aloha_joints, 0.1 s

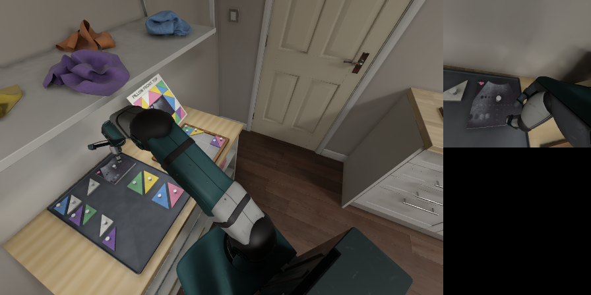R joints -19 51 75 27 28, 699 248 96, -19 23 -95, 98 -6 -21, 11, tips 15 29 125, 15 65 125, 6 44 74. Torso joints 641. Base. Camera 4 129 769, 54 -37 -76, -56 -83 0
[-0.328, 0.886, 1.304, 0.472, 0.482, 0.11, 0.015, 0.029, 0.125, 0.015, 0.065, 0.125, 0.006, 0.044, 0.074, 0.641, 0.000, 0.000, 0.000]

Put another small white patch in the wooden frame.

[-0.420, 0.958, 1.163, 0.550, 0.516, 0.11, 0.015, 0.028, 0.125, 0.015, 0.064, 0.125, 0.006, 0.044, 0.074, 0.641, 0.000, 0.000, 0.000]
